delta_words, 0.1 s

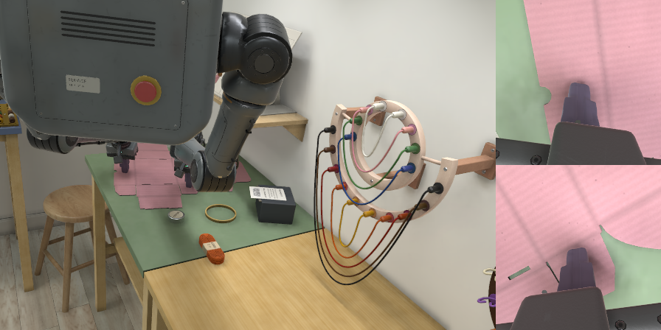R -114 703 1313, 2 94 34, 100 0 -5, 0. L -351 703 1367, 2 93 36, 100 0 -5, 0. Base. Camera 722, 6 42 91, 99 -13 0

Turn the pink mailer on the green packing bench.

R left 5 down 7 away 15 tipaway 0 open 1 L left 12 down 9 near 26 tipnear 1 B500500500
